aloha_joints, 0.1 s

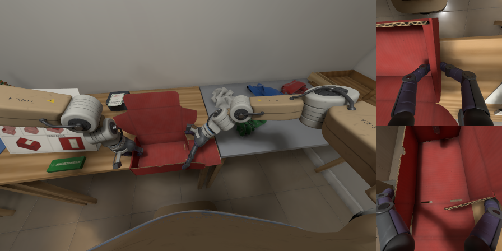R joints 78 27 -104 93 -33 9 162, 379 -18 852, -4 68 -73, 99 -8 -13, 126, tips 0 -95 132, 0 94 133. L joints 101 26 -125 111 -54 -11 81, 383 199 843, 16 -7 -99, 2 100 -6, 4, tips 0 7 144, 0 -14 146. Torso joints 506. Base. Head -7 51. Camera 97 -9 1370, 63 -8 -78, -12 -99 0
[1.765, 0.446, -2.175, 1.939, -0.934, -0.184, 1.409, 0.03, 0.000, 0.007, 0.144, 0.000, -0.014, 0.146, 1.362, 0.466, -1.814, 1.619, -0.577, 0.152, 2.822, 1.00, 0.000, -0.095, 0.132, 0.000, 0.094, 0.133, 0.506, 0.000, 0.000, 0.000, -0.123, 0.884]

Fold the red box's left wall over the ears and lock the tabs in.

[1.733, 0.606, -2.167, 1.957, -0.797, -0.167, 1.239, 0.00, 0.000, -0.001, 0.139, 0.000, -0.005, 0.144, 1.363, 0.465, -1.814, 1.619, -0.577, 0.153, 2.821, 1.00, 0.000, -0.094, 0.133, 0.000, 0.095, 0.133, 0.506, 0.000, 0.000, 0.000, -0.123, 0.884]
